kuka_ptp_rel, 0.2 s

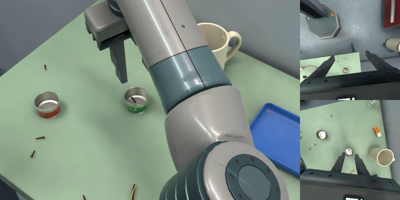R joints 85 -20 -65 44 63 -96 173, 692 228 103, 13 9 -99, 91 -41 8, 40. L joints 84 79 -52 130 111 -115 56, 378 428 213, 0 0 -100, 0 100 0, 128. Torso joints 595. Camera 253 -146 709, 50 39 -77, 60 -80 -1

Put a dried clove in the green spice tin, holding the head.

R: PTP_REL {A1 1.13, A2 -0.34, A3 0.84, A4 -0.66, A5 0.18, A6 -0.86, A7 -0.30}
